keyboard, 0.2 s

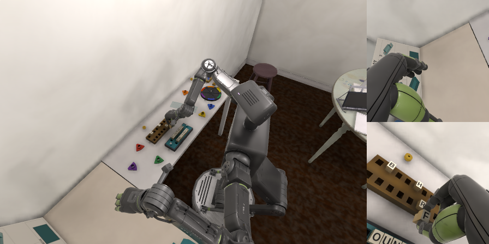R -84 997 809, -3 100 2, -82 -4 57, 5, tips 15 31 124, 16 60 125, 7 43 64, -9 41 57, -21 40 52. L -157 708 214, 0 100 0, 94 0 -33, 96, tips 15 12 123, 21 -106 124, 4 -106 125, -13 -107 122, -28 -104 102. Base. Camera 1087, 0 77 64, 100 0 0

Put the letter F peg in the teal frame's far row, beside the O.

R> d2 f2 s38 x5
